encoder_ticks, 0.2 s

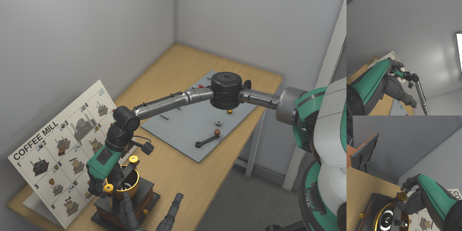R joints 88 35 -76 71 89 -61 -15, 642 -117 192, 0 -1 -100, 67 74 -1, 30, tips 15 24 124, 24 69 125, 6 69 125, -10 40 65, -21 38 59. L joints 27 23 -5 121 79 -50 71, 498 56 396, -4 -98 17, -99 6 12, 96, tips 15 12 123, 21 -106 124, 4 -106 125, -13 -107 122, -28 -104 102. Torso joints 250. Base. Camera 448 534 1096, 1 -73 -69, -100 -1 0
3050,2445,1187,2859,3055,1357,1879,30,15,24,124,24,69,125,6,69,125,-10,40,65,-21,38,59,2356,2307,1989,3421,2948,1474,2859,96,15,12,123,21,-106,124,4,-106,125,-13,-107,122,-28,-104,102,250,0,0,2048

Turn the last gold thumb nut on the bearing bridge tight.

3052,2353,1231,2650,3227,1223,1455,21,15,29,124,24,65,125,6,65,125,-10,40,66,-21,39,59,2355,2307,1990,3420,2950,1474,2857,96,15,12,123,21,-106,124,4,-106,125,-13,-107,122,-28,-104,102,250,0,0,2048
